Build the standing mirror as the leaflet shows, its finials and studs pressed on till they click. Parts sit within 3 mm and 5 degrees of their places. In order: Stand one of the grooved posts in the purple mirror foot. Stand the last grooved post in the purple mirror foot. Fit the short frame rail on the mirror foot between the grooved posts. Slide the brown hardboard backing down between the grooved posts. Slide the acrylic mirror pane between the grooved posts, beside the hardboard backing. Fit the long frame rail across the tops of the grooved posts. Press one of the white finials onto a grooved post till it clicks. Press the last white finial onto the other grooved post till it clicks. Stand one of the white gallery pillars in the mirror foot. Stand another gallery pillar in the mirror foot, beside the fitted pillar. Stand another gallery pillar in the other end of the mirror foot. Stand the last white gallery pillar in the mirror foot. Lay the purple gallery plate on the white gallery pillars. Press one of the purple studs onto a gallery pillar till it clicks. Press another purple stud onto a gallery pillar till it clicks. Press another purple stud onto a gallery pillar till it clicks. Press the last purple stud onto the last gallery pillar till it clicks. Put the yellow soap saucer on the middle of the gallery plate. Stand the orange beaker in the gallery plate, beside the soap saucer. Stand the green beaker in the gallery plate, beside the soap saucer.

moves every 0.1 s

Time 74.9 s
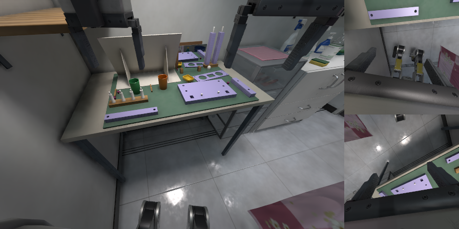C546 R542522313500600500400500506110e598479269 L463527323500600500600500494110e403485286 E505546

hold
R500498500 L500498500
R500492500e500492500 L500492500e500492500
R500484500e500483500 L500484500e500483500
R500477500e500478500 L500477500e500478500
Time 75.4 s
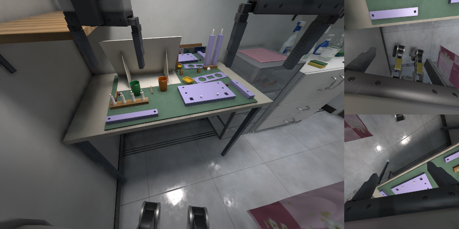C546 R542522313500600500400500506110e598480269 L463527323500600500600500494110e403486286 E505546

R500474500e499478500 L500474500e501477500
R500475500e499478500 L500475500e501478500
R500478500e500479500 L500478500e500479500
R500480500e500479500 L500480500e500480500
R500481500e500480500 L500481500e500480500
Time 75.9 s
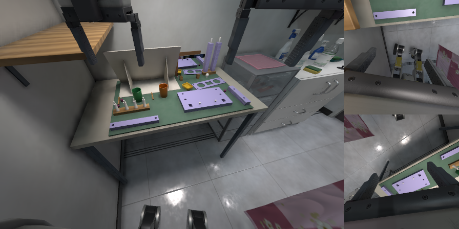C546 R542520313500600500400500506110e598479269 L463525323500600500600500494110e404485286 E505546

R500481500e500480500 L500481500e500480500
R500483500e501481500 L500483500e499481500
R500489500e502484501 L500489500e498485501
R500497500 Le499493500
hold
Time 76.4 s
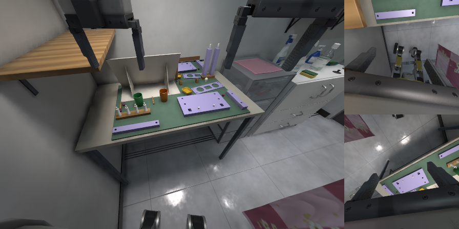C546 R542523313500600500400500506110e598479270 L463528323500600500600500494110e403485286 E505546

L500500500
hold
hold
R495501508 L499489505504498500500
R489503517 L499477511508495499500
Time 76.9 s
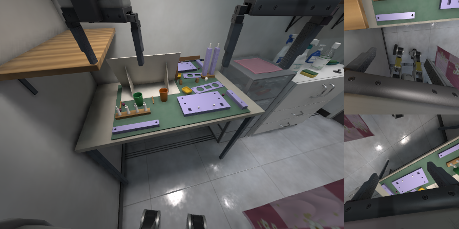C546 R540523316500600500400500506110e597479271 L463524325500600504600500496110e403485285 E505546

R483506526 L497465516513493499500
R479508532 L496457520516491500500
R476508536e468500525 L496452522518490501500e510479488
R475509539e464502526 L496450524519490502500e512478487
R474509540e463507526 L495448524519490502500e515480489
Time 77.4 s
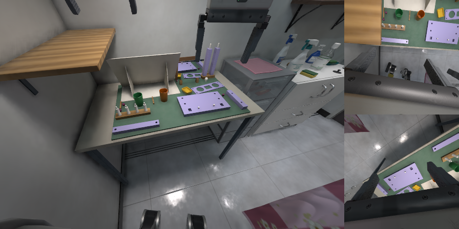C546 R528527334500600499400500506110e582480284 L461499336495594535599500514110e408476280 E505546

R475509539e461511525 L494448523519490503500
R477508535e463512521 L494448523519490504500
R481507530e466512517 L494447523519490504500
R486505523 L494447522519490505500
R491503515 L493447522519490506500
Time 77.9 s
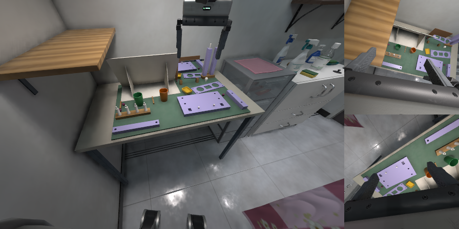C546 R517531350500600499400500506110e562486294 L457470349478575562595500533110e419466275 E505546

R495501507 L494447522518490507500
L494447521518490507500
L494450519517490507500
R501500500 L494456517514491507500
L496467513511494506500
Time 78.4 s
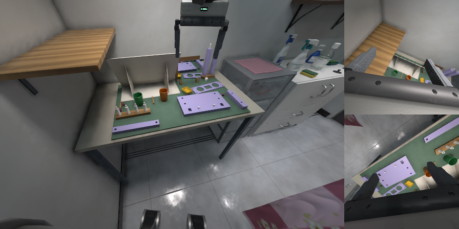C546 R516531351500600500400500506110e560487295 L454445358459552575588500548110e439462275 E505546

L498479509507496504500
L498489505504498502500
hold
hold
hold
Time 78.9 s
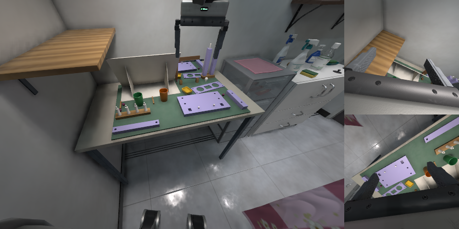C546 R516531351500600500400500506110e560487295 L453439360454545576586500552110e444462276 E505546

hold
B506500495
B516500485
B527499475
L502502505 B538499466
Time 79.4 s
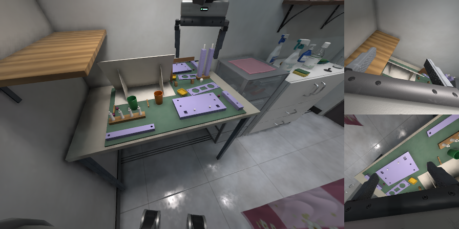C546 R516531351500600500400500506110e560487295 L453439360454545577586500551110e444462277 E505546

L502501503 B547498457
R501501501 L502501502 B554498450
B559497445
B563497442
B565496440
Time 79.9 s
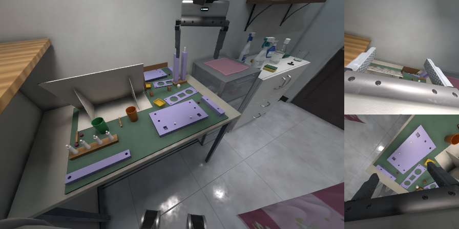C546 R516531351500600500400500506110e558487292 L453439361454546576586500551110e443462272 E505546

B565496440
R501500500 B563496442
B558497446
B552498452
B544498459
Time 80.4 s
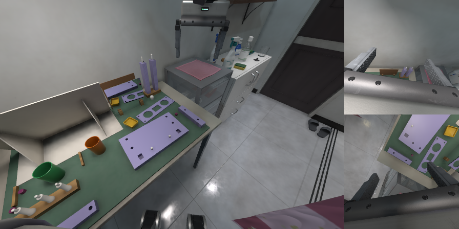C546 R516531351500600500400500506110e559487293 L453439361454546576586500552110e444462273 E505546

R499499499 B535499467
B525499476
L498499497 B515500486
R498499498 B505500499
B500500515
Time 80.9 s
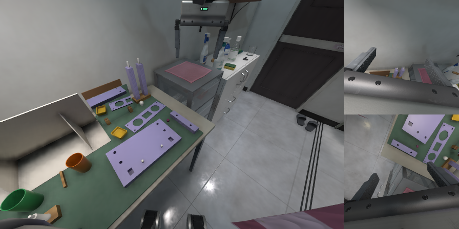C546 R516531351500600500400500506110e560487294 L453439361454546576586500552110e444462276 E505546

B499500530
L498500500 B500500536
B500500530
B501500515
L503499499 B502500511
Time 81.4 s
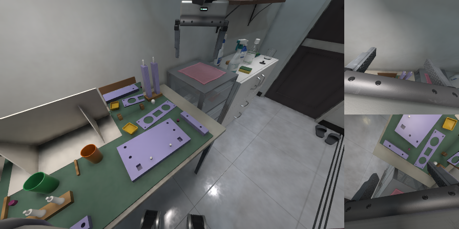C546 R516531351500600500400500506110e560487295 L453439361454546576586500551110e444462276 E505546

B505500520
L499501501 B508500536
R497500501 L496501501 B511501550
B512501561
L499500500 B513501568
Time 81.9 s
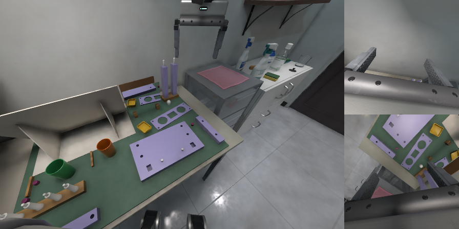C546 R516531351500600500400500506110e561487292 L453439360454545576586500551110e445462277 E505546

L499500499 B514501571
B515501570
B514501566
L501500500 B512501560
B510500550
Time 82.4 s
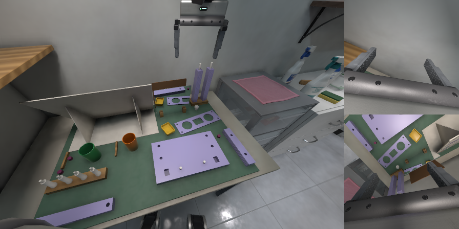C546 R516531351500600500400500506110e561487293 L452439360454546576586500551110e444462276 E505546

B507500537
L502500500 B504500523
hold
R502500499 L502499500
hold
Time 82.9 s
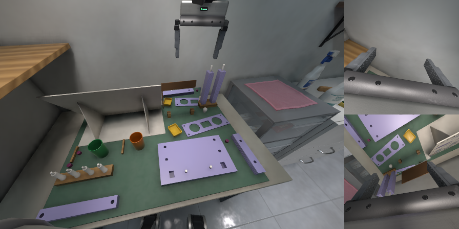C546 R516531351500600500400500506110e559487295 L453439361454545576586500551110e444462276 E505546

L501500500
hold
hold
hold
R500500500500501500500
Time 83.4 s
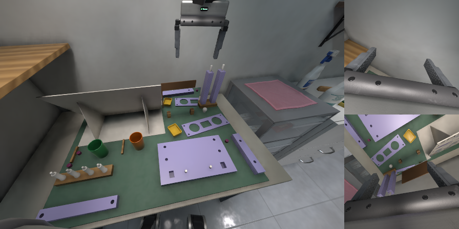C546 R516531351500600500400500506110e560487295 L453439361454545576586500551110e444462276 E505546

R499501501499507500500
R498502503499514499500
R497503504498521499500
R495503505497527499500
R495504505497530499500
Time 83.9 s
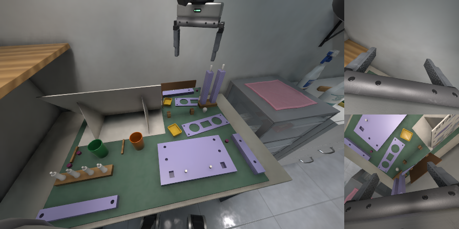C546 R514532353501600496409502542110e555489296 L453439360454545576586500551110e444462276 E505546

R494504505496531499500
R494504506496532500500
R494504506497532500500
R494504506497532501500
R494504506497532501500
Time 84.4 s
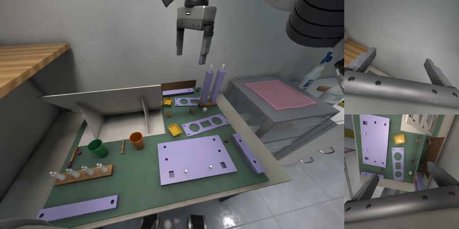C546 R511534356496599490450507586110e546495298 L453439360454545576586500551110e444462276 E505546

R494504506497532502500
R493504507497532502500
R493504507497532502500
R493504507498532503500
R493503507498532503500
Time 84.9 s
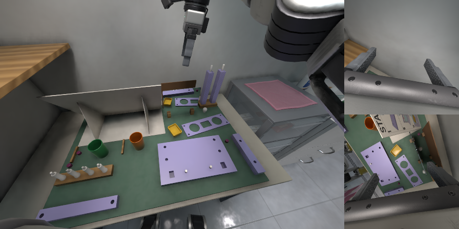C546 R507537360485598490508511599110e541500300 L453439361454546576586500551110e444462276 E505546

R494503508498532503500
R493504508499532503500
R493504508500532504500e518488499
R494503508500532504500
R494503509500533504500
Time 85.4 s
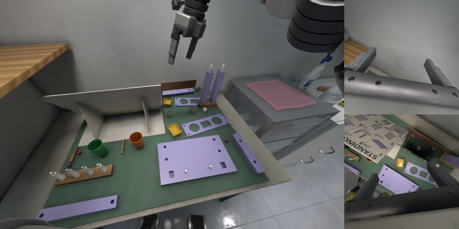C546 R504538364476597501563515576110e547497300 L453439360454545576586500551110e444462276 E505546

R494503509501533504500
R495504509501531503500
R496503508501528503500
R496503507501525503500
R497502506501520502500
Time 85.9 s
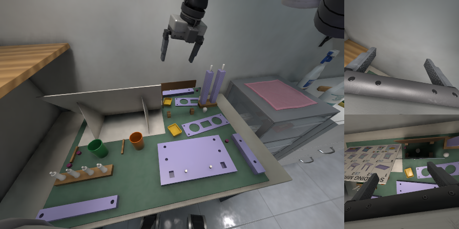C546 R501540368474595515591519537110e552492298 L453439361454545576586500551110e444462276 E505546

R498502504501514501500
R499500502501508501500
R500500501
hold
hold
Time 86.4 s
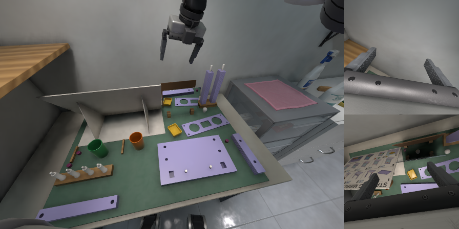C546 R500541369475595520595520524110e552491297 L453439360454545576586500551110e444462276 E505546

R509501503501500499500
R520503507502500498500
R531505511504500498500
R538507514505501498500
R544507517506502497500
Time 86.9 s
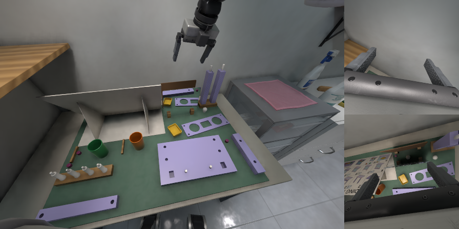C546 R515543375479594526596515525110e560491297 L453439361454545576586500551110e444462276 E505546

R546507517506502497460
R546507517506501497460e528510500
R547508517506502497460e528513500
R547509517506502497487
R546510517506502497500
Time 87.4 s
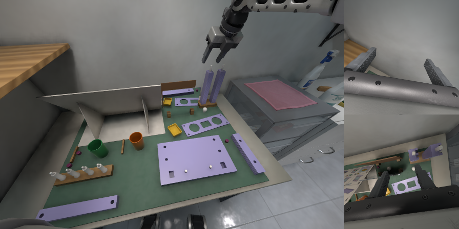C546 R541548385485591538597507523058e573496297 L453439360454545576586500551110e444462276 E505546

R545512517506502497500
R543515517506502498500
R537519514506502498500
R529521511505502498500e514516500
R516519506504501498500
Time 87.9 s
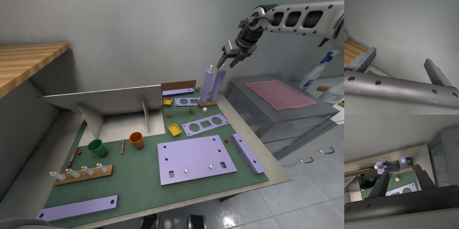C546 R560557393490588547598501520058e582503297 L453439360454545576586500551110e444462276 E505546

R508515503503501499500
R502508501
hold
hold
R499509505
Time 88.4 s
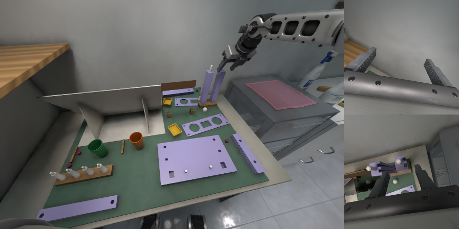C546 R561560393490587549598500519058e584505297 L453439360454545576586500551110e444462276 E505546

R498519511500499499500
R497524514
R497523514500499500500
R498519511
R499515508
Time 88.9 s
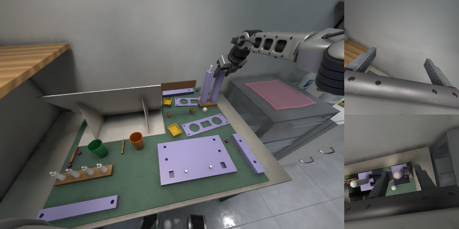C546 R560572400490587549598500521058e576516302 L453439360454545576586500551110e444462276 E505546

R499508504
hold
hold
R501499500500500500460
R501499500500500500460
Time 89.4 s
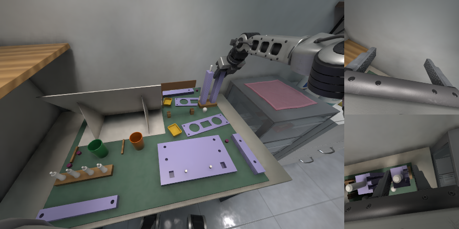C546 R560574401490587549598500521032e574518303 L453439360454545576586500551110e444462276 E505546

R500500500500500500460
R500500500500500500490
R500500500500500500490
R500500500500500500490
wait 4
R500490500
R500479500500499500500
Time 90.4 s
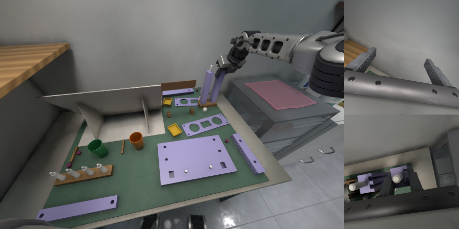C546 R560571401490587549598500521028e574517302 L453439361454546576586500551110e444462276 E505546

R499473497501494500500
R497476491500487500500
R495481481500479500500
R492487470500473500500
R492493463500469501500
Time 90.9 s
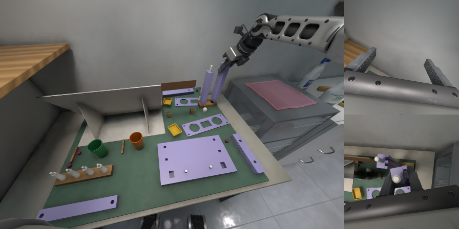C546 R557561391474587543584499554028e585510298 L453439361454545576586500551110e444462276 E505546

R492497461499467501500
R492500460499467500500
R491501459500467500500
R492501459500467500500
R493502459499467500500e513503490
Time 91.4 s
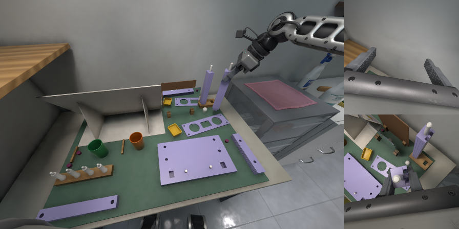C546 R554560369454587519537499593028e599512289 L453439361454545576586500551110e444462276 E505546

R493502459499467500500e510502492
R494502458499467500500e509502493
R495502458499467500500
R495501458499467500500
R495501459499467500500
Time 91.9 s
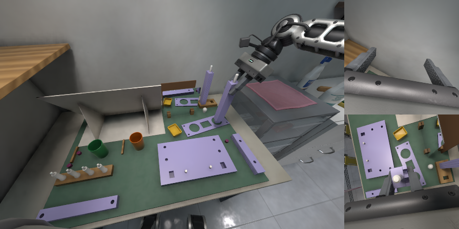C546 R551561346452587488476500597028e604513285 L453440361454545576586500551110e444462276 E505546

R496501459499468500500
R497502459499468500500
R497502459500467500500e503500497
R497501460500467500500e502497497
R498501460499468500500e501496498
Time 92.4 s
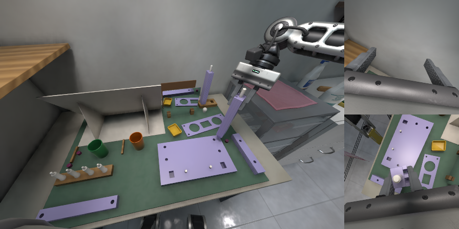C546 R550562323468587463424500564028e606513283 L453439360454545576586500551110e444462276 E505546

R499501461499468500500
R499501461500468500500
R499501462500468500500
R499501463499468500500
R499503466499470500500
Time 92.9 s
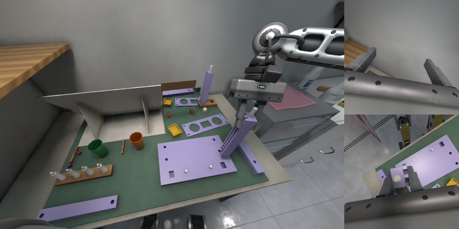C546 R550563302496587451400500509028e607513282 L453439361454545576586500551110e444462276 E505546

R499504471500474500500
R500506481500481500500e497497502
R500508490499487500500e497499503
R500505496500493500500
R500502499500498500500
